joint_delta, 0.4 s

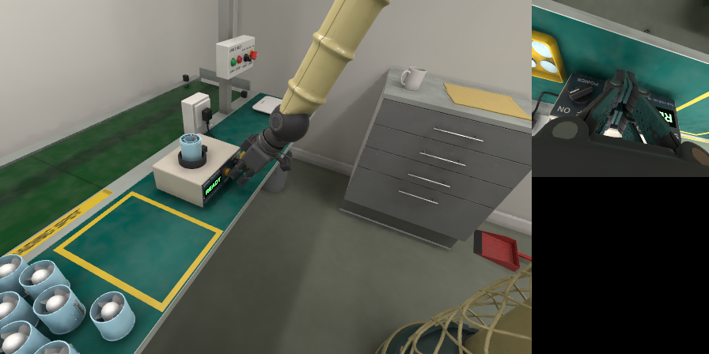R joints 141 27 -24 115 39 14 -30, 639 -634 797, 35 -36 -87, 71 70 0, 0. Torso joints 555. Camera 817 -97 1257, -34 -70 -62, -93 36 10

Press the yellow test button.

R498499499496501497500500
